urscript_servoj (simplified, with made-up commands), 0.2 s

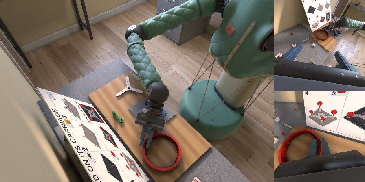R joints 73 9 -76 96 -136 58 39, 791 328 35, 50 62 -61, 77 -63 0, 16. L joints 49 122 -48 120 -26 45 -56, 523 605 251, 62 -53 -57, -65 -76 0, 110. Torso joints 445. Camera 913 569 757, -21 -55 -81, -93 36 -1
right: servoj([1.2815, 0.1505, -1.3301, 1.6744, -2.3789, 1.0164, 0.6766])
right: rq_move(218)
left: servoj([0.8601, 2.1302, -0.8324, 2.0906, -0.4621, 0.7797, -0.9840])
left: rq_move(0)
set_torso([0.445])

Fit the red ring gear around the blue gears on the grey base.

right: rq_move(254)
